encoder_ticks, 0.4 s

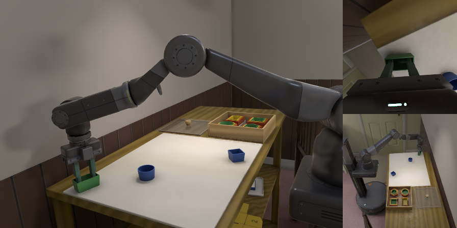R joints -29 75 30 0 75 43, 739 297 860, 0 0 -100, -25 -97 0, 37. Torso joints 481. Base. Camera 70 786 1243, 54 -81 -24, -84 -54 -6
1721,2899,2389,2045,2903,2543,37,481,0,0,2048

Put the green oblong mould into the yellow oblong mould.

1722,2904,2390,2045,2898,2542,44,481,0,0,2048
